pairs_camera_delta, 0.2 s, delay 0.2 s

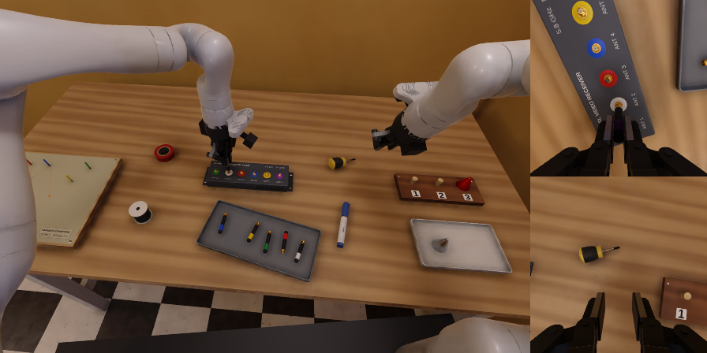R 296 -80 665, -3 19 98, 100 -6 5, 27. L -109 -53 763, 1 62 79, -42 72 -56, 9. Camera 670, 0 -61 -79

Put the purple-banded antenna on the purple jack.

R: position x=+0 y=+0 z=+0 | L: position x=+0 y=+0 z=-1 rotation rx=+0.1 ry=-22.5 rz=-28.3 grip=-3
